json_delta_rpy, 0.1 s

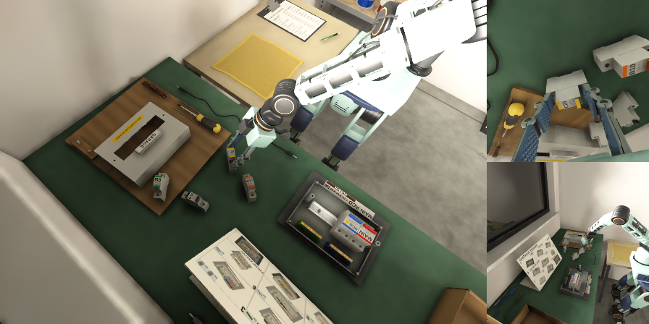R 554 -167 73, 32 -27 -91, 65 76 0, 57. Base. Camera 830 46 755, -36 -23 -91, -63 77 6

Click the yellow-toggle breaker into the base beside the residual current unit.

{"arm": {"position": {"x": -0.4, "y": -0.1, "z": -0.2}, "grip": 0.12}}
